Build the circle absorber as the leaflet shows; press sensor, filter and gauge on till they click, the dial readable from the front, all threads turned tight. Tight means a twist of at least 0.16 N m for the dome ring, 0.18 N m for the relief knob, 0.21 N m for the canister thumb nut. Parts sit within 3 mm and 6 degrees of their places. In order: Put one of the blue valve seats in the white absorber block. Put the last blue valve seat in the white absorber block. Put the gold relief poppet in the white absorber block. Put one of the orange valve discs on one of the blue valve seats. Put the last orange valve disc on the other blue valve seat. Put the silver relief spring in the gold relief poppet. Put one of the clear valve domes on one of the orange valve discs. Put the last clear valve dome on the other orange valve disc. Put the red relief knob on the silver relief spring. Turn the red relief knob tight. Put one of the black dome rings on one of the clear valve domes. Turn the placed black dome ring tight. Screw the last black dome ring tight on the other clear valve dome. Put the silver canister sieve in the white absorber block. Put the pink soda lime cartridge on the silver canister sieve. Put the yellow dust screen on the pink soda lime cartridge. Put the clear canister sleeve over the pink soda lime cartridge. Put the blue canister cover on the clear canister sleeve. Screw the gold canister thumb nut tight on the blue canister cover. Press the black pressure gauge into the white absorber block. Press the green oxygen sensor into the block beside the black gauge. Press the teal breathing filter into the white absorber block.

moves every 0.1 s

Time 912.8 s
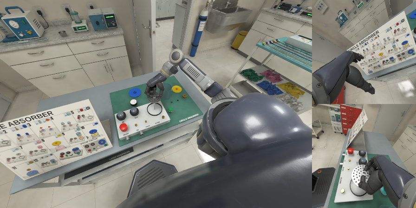C555 R495616341500591458400500500005t518532606i518561608m506544566r490541559l479540554e577595318 L381582245500600500550500413096t515512623i521394624m504394625r487393622l472396602e388593178 E470554

R501503500
R500503499
R500503499
R501502499
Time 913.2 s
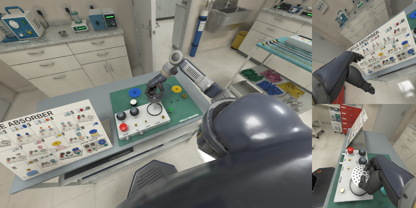C555 R495618342500591458400500500005t518532606i518561608m506544566r490541559l479540554e577596318 L381582245500600500550500413096t515512623i521394624m504394625r487393622l472396602e388593178 E470554

hold
hold
hold
R500506500
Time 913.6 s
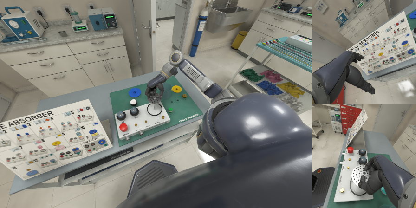C555 R495619342500591458400500500005t518532606i518561608m506544566r490541559l479540554e577596318 L381582245500600500550500413096t515512623i521394624m504394625r487393622l472396602e388594178 E470554

R500513500
R501522499
R501530499e499510492
R501534499e499511492
